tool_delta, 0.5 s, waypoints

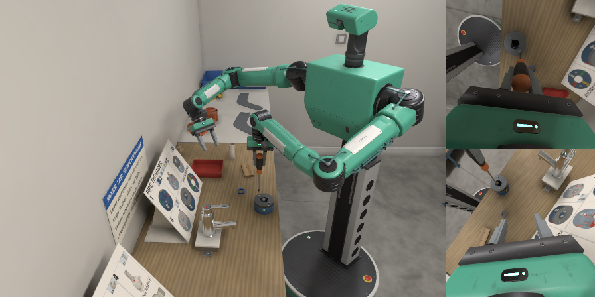R -89 776 1340, 36 81 -46, -78 0 -62, 60. L 128 807 1235, -1 100 0, -100 -1 8, 29. Base. Camera 1899, -2 51 86, 100 4 0

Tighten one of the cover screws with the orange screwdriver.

R502501501500500500500 L497498506502501498471 B500500500
